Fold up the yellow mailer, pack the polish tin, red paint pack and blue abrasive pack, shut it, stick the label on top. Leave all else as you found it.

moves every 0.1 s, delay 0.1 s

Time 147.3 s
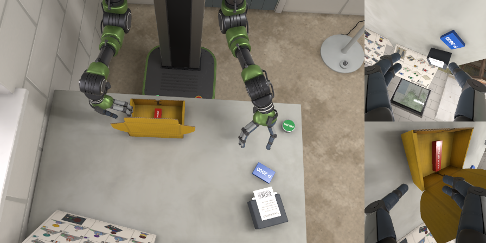C572 R432831364556581483582443496069t500456644i512542645m488542645e428799455 L566826328477569432597524492097t500558646i512443647m488443647e546799448

L519526470529524478500
L518526470530524479500
L517525471531524480500
L516524473529522481500
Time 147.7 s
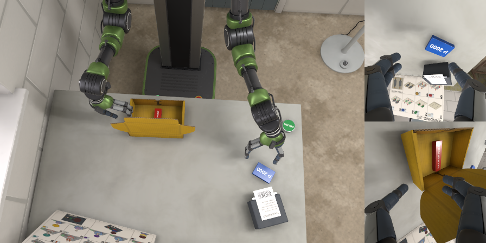C572 R432831364556581483582443496069t500456644i512542645m488542645e428799455 L573836318484593466595505469097t500558646i512443647m488443647e550789424

L514522475527520483500
L511517481521516486500
L506509490513510491500
hold
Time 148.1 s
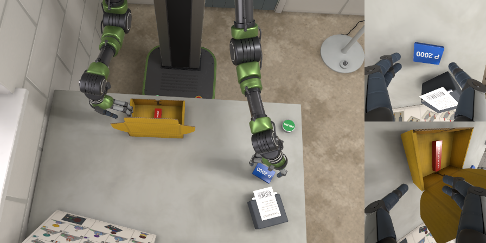C572 R432831364556581483582443496069t500456644i512542645m488542645e428799456 L578844310498600498586500449097t500558646i512443647m488443647e551774404

hold
hold
hold
hold
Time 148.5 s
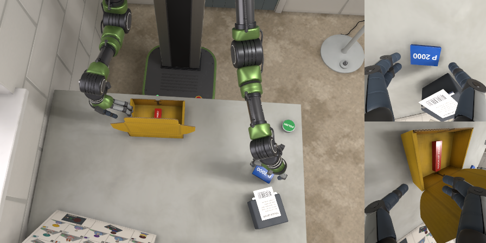C572 R432831364556581483582443496069t500456644i512542645m488542645e428799456 L579844310501600500585500447097t500558646i512443647m488443647e551774404

hold
L499500501
hold
hold
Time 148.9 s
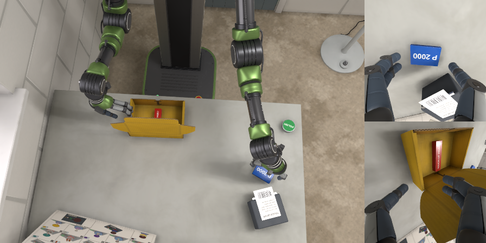C572 R432831364556581483582443496069t500456644i512542645m488542645e428799455 L579845309500600500585500447097t500558646i512443647m488443647e551774404

hold
L499511501
L498523499
L498531499
L499528499
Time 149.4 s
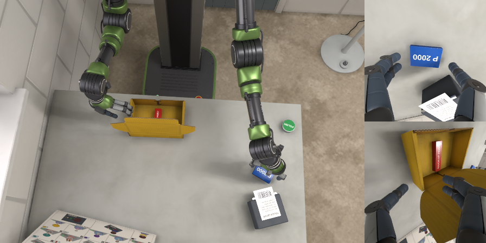C572 R432831364556581483582443496069t500456644i512542645m488542645e428799456 L578850309500600500585500447097t500558646i512443647m488443647e551770401

L499518501
hold
hold
Lt500497500i500504500m500504500
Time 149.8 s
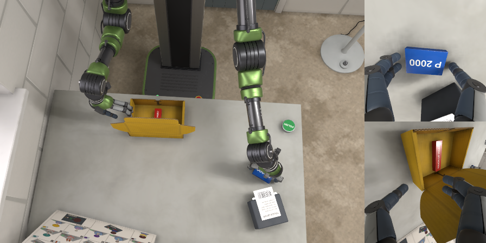C572 R432831364556581483582443496069t500456644i512542645m488542645e428799456 L578856309500600500585500447097t500558646i512443647m488443647e551767398

Lt500496500m500505500
L500499502i500504500m500505500
Lt500496500i500504500m500505500
Lt500496500i500504500m500505500
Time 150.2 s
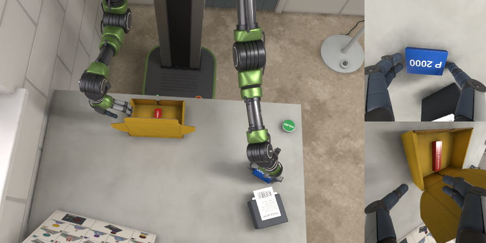C572 R432831364556581483582443496069t500456644i512542645m488542645e428799456 L578856309500600500585500447090t500554646i512447647m488448647e552767397

Lt500496500i500505500m500505500
Lt500496500i500505500m500505500
Lt500496500i500505500m500505500
Lt500496500i500505500m500505500
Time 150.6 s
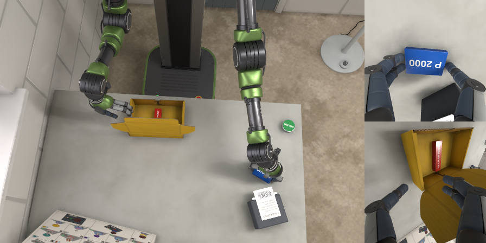C572 R432831364556581483582443496069t500456644i512542645m488542645e428799456 L578856309500600500585500447080t500550646i512452647m488453647e552767397

Lt500501500i500505500m500501500
Li500500499
Lt500496500i500502500m500503500
Lt500491500i500504500m500506500
Lt500488499i500507500m500508500
Li500508500m500509500
Lt500490500i500509500m500510500
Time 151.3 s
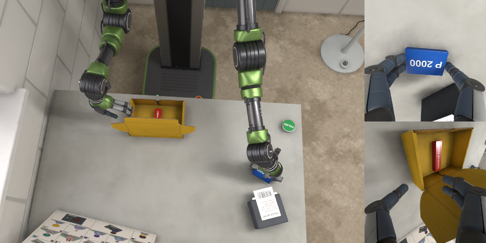C572 R432831364556581483582443496069t500456644i512542645m488542645e428799456 L578856309500600500585500447075t500547645i512455646m488455647e552767397

Lt500490500i500510500
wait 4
L500497503
hold
hold
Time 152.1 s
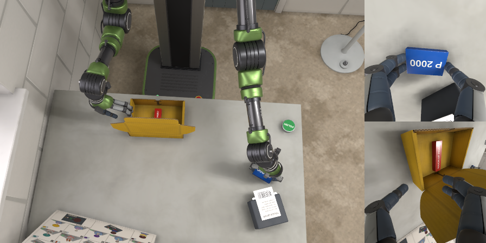C572 R432831364556581483582443496069t500456644i512542645m488542645e428799456 L578856309500600500585500447074t500547645i512456647m488456647e552767398

hold
L500476502
L499458502
L499458503
